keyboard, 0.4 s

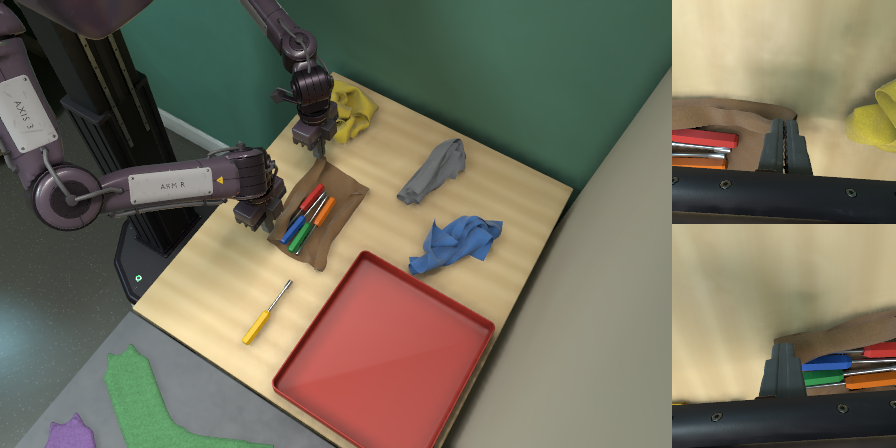R -121 1109 606, 8 100 -4, 53 0 85, 0. L -15 1109 801, 7 100 -5, 53 0 84, 2. Base. Camera 1957, 2 88 48, 100 -2 0

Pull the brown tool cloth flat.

R> a2 r1 w1 z13 L> a11 f1 w7 x2
